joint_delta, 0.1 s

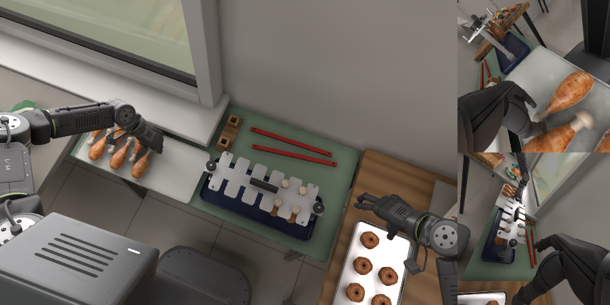R joints 105 93 -114 108 117 -57 -55, 410 -377 1033, 0 0 -100, 50 86 0, 81, tips 13 -11 103, 20 88 105, 5 90 105, -9 34 55, -18 33 50. L joints 59 55 -98 82 106 -45 -78, 438 276 788, 0 19 -98, 1 98 19, 18, tips 13 -18 104, 12 -61 105, 6 -37 62, -8 -34 55, -18 -33 50. Torso joints 800. Base. Camera 159 -131 1839, 32 15 -93, 38 -92 -2

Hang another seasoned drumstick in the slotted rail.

Rt500500500i501501499m500500500r500500500l501500499 L490492502485502507491501t500500500i500500500m500500500r500500500l500500500 B500500500
